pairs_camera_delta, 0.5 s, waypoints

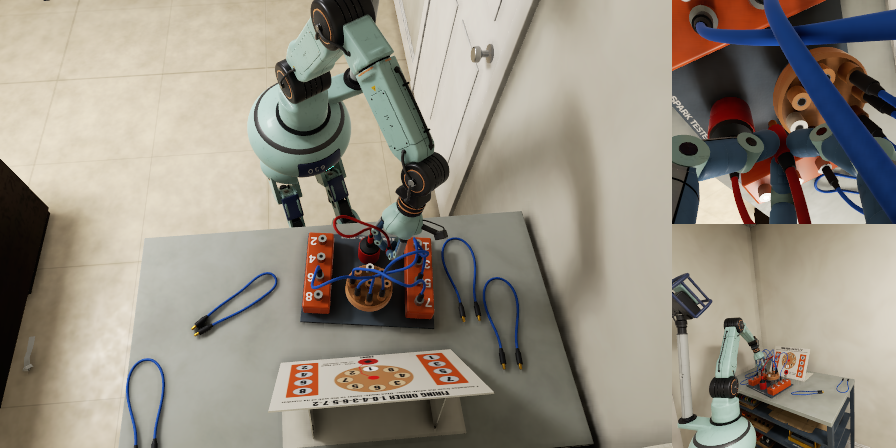R 127 59 1165, -21 64 74, -79 35 -51, 7, tips 0 -12 142, 10 5 142, -10 5 142. Base. Camera 1213, 0 -49 -87

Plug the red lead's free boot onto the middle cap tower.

position x=-40 y=+48 z=-24 rotation rx=-2.8 ry=-0.3 rz=+2.2 grip=+24 thumb thumb_x=+0 thumb_y=+28 thumb_z=-20 index index_x=-34 index_y=-19 index_z=-34 middle middle_x=+35 middle_y=-19 middle_z=-34 | base forward=+0 left=+0 turn_left=+0.0
